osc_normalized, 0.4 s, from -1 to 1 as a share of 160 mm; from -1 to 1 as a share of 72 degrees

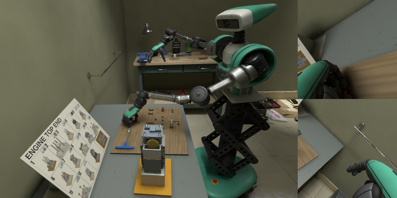R 507 -245 321, 0 1 -100, 98 17 1, 96, tips 15 -13 123, 23 104 125, 6 106 125, -10 40 66, -22 39 59. L 687 134 5, -1 1 -100, -93 -36 0, 6, tips 17 -32 106, 18 -61 107, 6 -43 74, -10 -40 66, -21 -39 60. Base. Camera 504 1062 646, 5 -89 -44, -100 -4 -4

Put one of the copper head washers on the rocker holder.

[0.000, 0.000, 0.000, 0.000, 0.000, 0.000, -1.00, 0.000, 0.000, 0.000, 0.000, 0.000, 0.000, 0.000, 0.000, 0.000, 0.000, 0.000, 0.000, 0.000, 0.000, 0.000, 0.000, 0.000, 0.000, 0.000, 0.000, 0.000, 0.96, 0.006, -0.019, -0.007, 0.008, 0.014, -0.007, 0.000, 0.001, -0.010, 0.000, 0.000, -0.010, -0.001, 0.000, -0.006, 0.000, 0.000, 0.000]
